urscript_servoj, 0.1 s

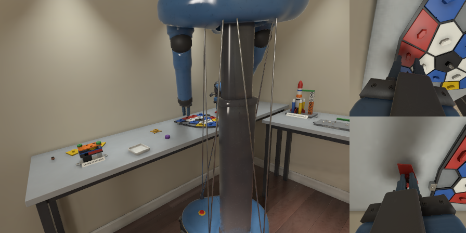R joints -6 28 69 0 -97 145, 602 -160 40, 0 0 -100, -65 76 0, 12. L joints -9 20 83 0 -103 -36, 553 140 48, 0 0 -100, -70 -71 0, 34. Torso joints 699. Base. Camera -934 365 445, 96 -8 -26, -10 -99 -8
servoj([-0.1061, 0.4917, 1.2033, 0.0029, -1.6898, 2.5394]) # right
rq_move(223) # right
servoj([-0.1593, 0.3519, 1.4481, -0.0005, -1.7943, -0.6202]) # left
rq_move(164) # left
set_torso([0.699])
set_base([0.000, 0.000, 0.0000])

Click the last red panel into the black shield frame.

servoj([-0.1337, 0.4658, 1.3104, 0.0029, -1.7718, 2.4275]) # right
rq_move(255) # right
servoj([-0.1077, 0.3031, 1.5757, 0.0003, -1.8735, -0.6280]) # left
set_base([0.000, 0.000, -0.0003])
